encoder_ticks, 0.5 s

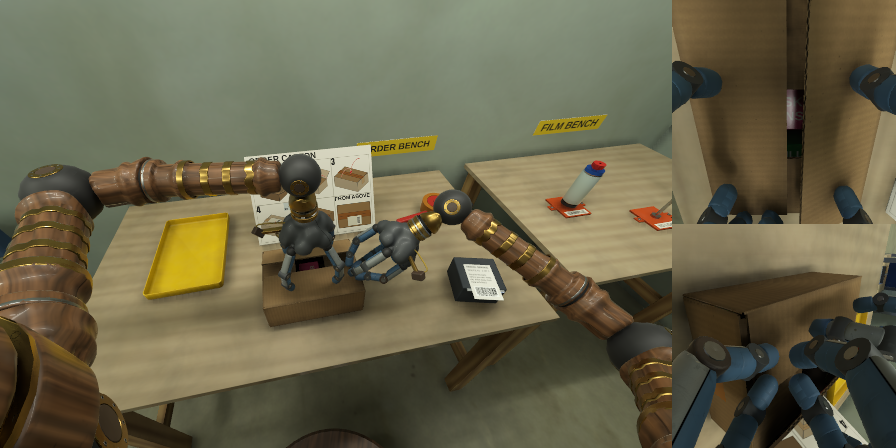R joints 47 59 -85 110 101 -72 -9, 551 31 134, -26 72 -64, 51 67 55, 21, tips 0 -20 179, 20 0 179, 0 20 179, -22 1 180. L joints 48 86 -92 126 84 -90 -37, 543 153 141, 2 0 -100, 42 91 1, 146, tips 0 84 180, 81 0 180, 0 -81 180, -85 1 179. Torso joints 262. Base. Head 9 45. Camera 116 14 730, 70 12 -71, 16 -99 0
2584,2724,1081,3298,3201,1225,1950,21,0,-20,179,20,0,179,0,20,179,-22,1,180,2600,3025,996,3484,3005,1021,1625,146,0,84,180,81,0,180,0,-81,180,-85,1,179,262,0,0,2048,2154,2556

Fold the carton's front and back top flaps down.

2586,2723,1079,3299,3200,1225,1952,21,0,-20,179,20,0,179,0,20,179,-24,-5,181,2597,3016,986,3475,3001,1021,1618,115,0,68,179,65,0,179,0,-65,179,-64,0,179,262,0,0,2048,2155,2556
